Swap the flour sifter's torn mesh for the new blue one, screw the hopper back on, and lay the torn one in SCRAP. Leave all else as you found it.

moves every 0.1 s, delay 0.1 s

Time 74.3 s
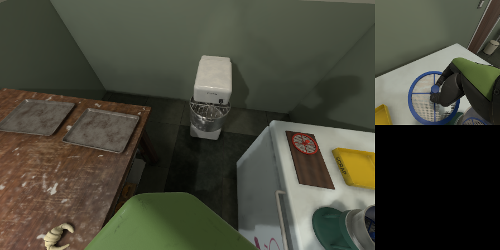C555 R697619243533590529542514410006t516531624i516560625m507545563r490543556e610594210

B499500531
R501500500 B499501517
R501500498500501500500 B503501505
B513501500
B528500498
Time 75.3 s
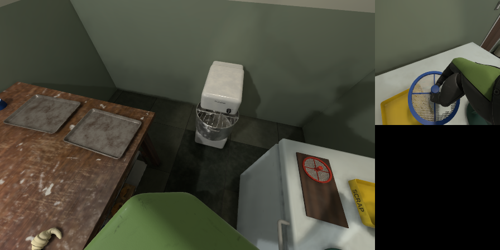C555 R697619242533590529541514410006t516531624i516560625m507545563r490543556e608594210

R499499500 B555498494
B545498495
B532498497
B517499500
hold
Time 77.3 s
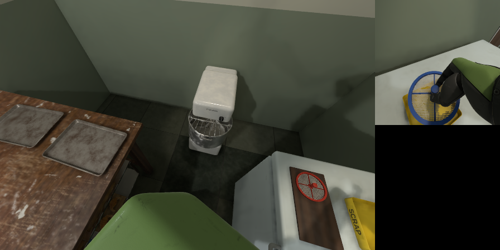C555 R697632243532590530544514411006t516531624i516560625m507545563r490543556e608597212

R500561501500490500500
R500560500500489500500
R500555500500489499500
R500549500500489499500
R500539500500490499500t502511497i501490497
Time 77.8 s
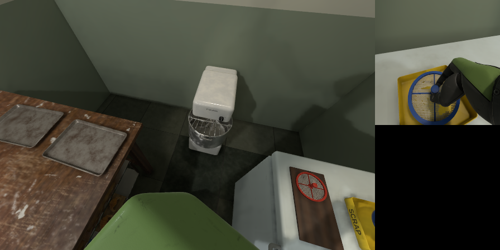C555 R697662243526590535559514420006t516531624i516560625m507545563r490543556e603604214

R500530500500492500500
R500520499500494500500
R500514499500496500500
R500508500500497500500
R499504500
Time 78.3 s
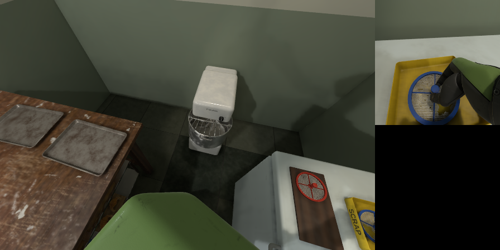C555 R697675243522590538568514428006t517532624i516560625m507545563r490543556e603603218

R499501500
hold
Rt499510497
hold
Rt499507498i501492498
R500500500t500502499i500497499
Rt500499500i500501500
Rt501498500i500502500
R500499500t501497500i500504500
R500495500t500496500i499504500
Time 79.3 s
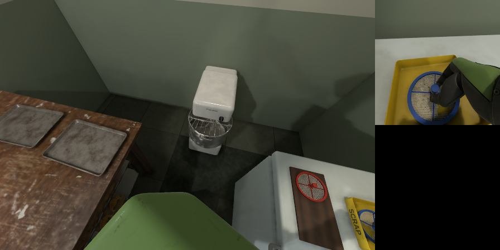C555 R697676243521590538568514429008t518530624i515562625m507545563r490543556e604602219

R501490500499500499500t499488500i500512500m500499505r500498504
R501478500498501498500t498485500i500516500m500499504r500497506
R500467500497502498500t498487500m500499508r500498508
R499455501496502498500m500500506
R499452501496502498500t499497500m499500506r500500504
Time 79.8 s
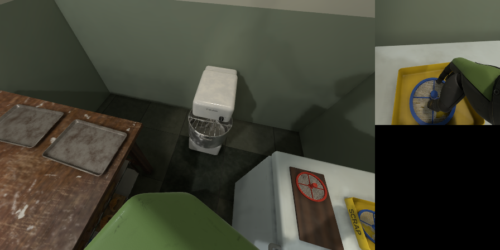C555 R697665243524591535567510427031t516515624i515579625m507543569r490540562e602605214

R499461501497502498500m499500504r500500503
R499474501
R499488501m500500501
R500496501
R500500500500500500500
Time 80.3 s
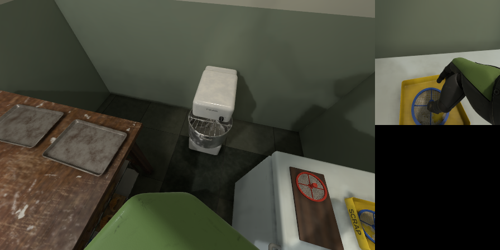C555 R697651243527591531566506425034t515513624i515580625m506543574r490540566e603604209

hold
hold
hold
hold
hold
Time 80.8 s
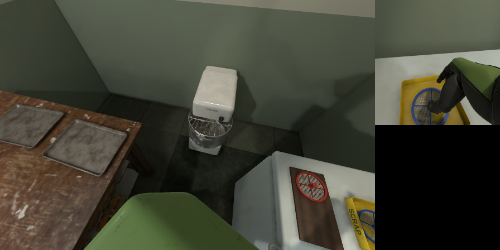C555 R697651243527591531566506425034t515513624i515580625m506543574r490540566e603604209

hold
hold
hold
hold
hold
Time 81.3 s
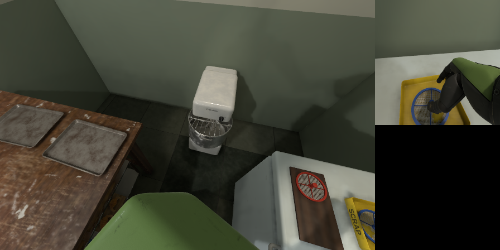C555 R697651243527591531566506425034t515513624i515580625m506543574r490540566e603604209

done
